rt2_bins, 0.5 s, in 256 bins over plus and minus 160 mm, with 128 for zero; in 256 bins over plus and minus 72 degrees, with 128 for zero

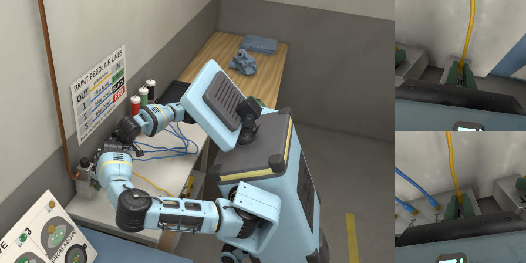R 644 -2 63, 33 5 -94, -2 100 5, 13. L 638 138 63, 32 -4 -95, -1 100 -4, 13. Base. Camera 58 1021 1059, 19 -80 -57, -95 -29 8

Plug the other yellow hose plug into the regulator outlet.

0 127 128 128 128 128 128 138 128 128 127 128 128 128 139 127 128 128
